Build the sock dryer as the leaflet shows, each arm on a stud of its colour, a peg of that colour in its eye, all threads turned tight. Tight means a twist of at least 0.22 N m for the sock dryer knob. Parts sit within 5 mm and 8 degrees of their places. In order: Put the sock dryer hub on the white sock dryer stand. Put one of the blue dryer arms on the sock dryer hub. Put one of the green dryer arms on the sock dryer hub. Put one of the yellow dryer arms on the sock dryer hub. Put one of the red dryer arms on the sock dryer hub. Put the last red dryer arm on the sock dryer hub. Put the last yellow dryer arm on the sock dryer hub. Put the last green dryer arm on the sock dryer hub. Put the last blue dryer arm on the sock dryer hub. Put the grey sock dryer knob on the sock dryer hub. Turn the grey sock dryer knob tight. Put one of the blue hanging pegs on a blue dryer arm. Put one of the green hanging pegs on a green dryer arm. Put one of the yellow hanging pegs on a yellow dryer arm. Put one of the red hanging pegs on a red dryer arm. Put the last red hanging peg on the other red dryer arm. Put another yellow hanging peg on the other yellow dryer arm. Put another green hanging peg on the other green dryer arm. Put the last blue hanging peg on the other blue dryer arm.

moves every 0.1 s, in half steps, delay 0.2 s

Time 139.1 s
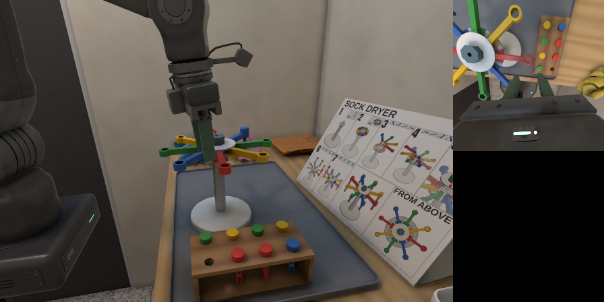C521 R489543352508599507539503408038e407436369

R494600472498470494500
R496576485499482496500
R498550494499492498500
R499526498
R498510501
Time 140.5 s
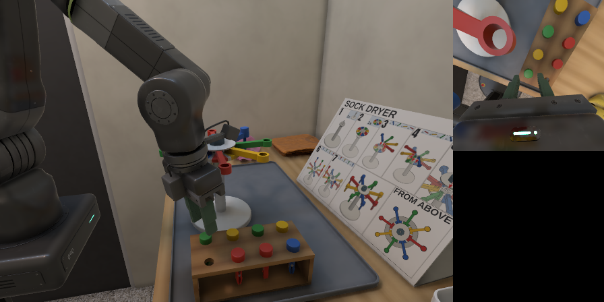C521 R487571344511599509563500422038e426442363

R498506501
R498516501
R497526502
R497532502
R498528501499500498500
R498520501
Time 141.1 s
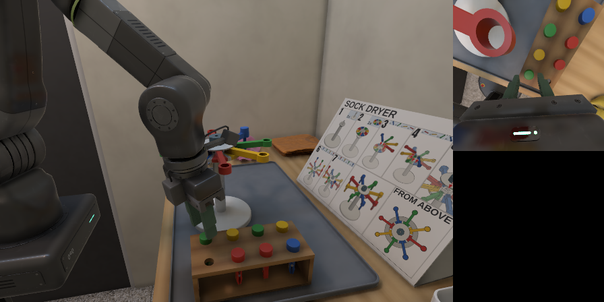C521 R487574344511599509563501422038e428444362

R498508501
hold
hold
R497500500500500500462
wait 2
R498498501
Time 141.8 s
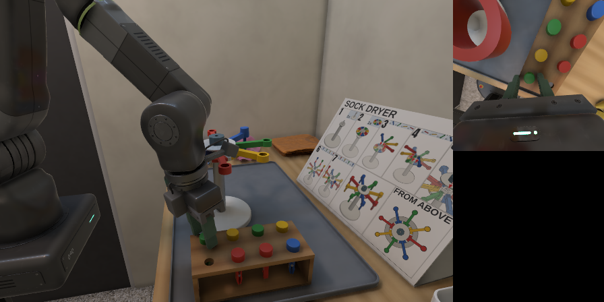C521 R487579344511599509563500422038e432445362

hold
hold
hold
hold
R498484501
R498468501
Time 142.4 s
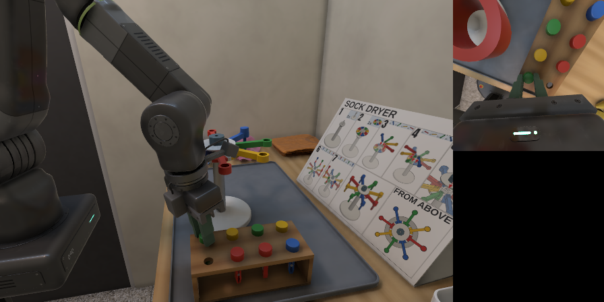C521 R487579344511599509563500422021e432445362

R497442500
R497420500
R498402501
R498394501
R501382504
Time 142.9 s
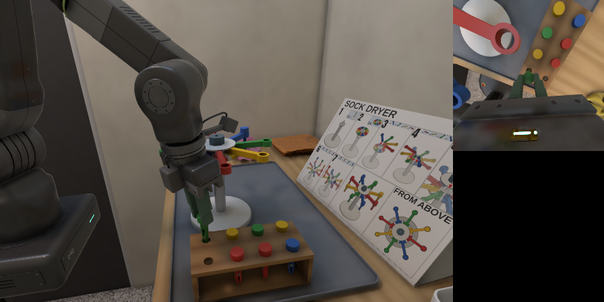C521 R487565344511599509563500422021e423441363

R507372512
R521376532
R538390551
R555418574
R570446593
